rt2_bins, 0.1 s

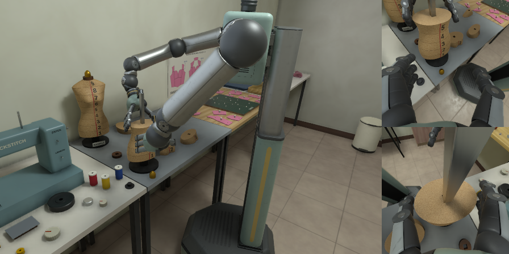R 442 201 212, -51 59 -63, 69 71 11, 126, tips 0 -76 145, 23 74 147, 0 74 146, -23 74 146. L 335 343 202, 32 -75 -57, -92 -39 0, 117, tips 0 68 144, 23 -66 147, 0 -67 146, -23 -67 146. Base. Camera 36 1168 674, 18 -89 -41, -98 -21 5

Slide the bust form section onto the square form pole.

0 134 122 135 128 128 128 0 128 128 128 128 128 128 128 128 128 128 128 128 126 124 128 128 128 128 19 128 128 128 128 128 128 128 128 128 128 128 128 128 128 128
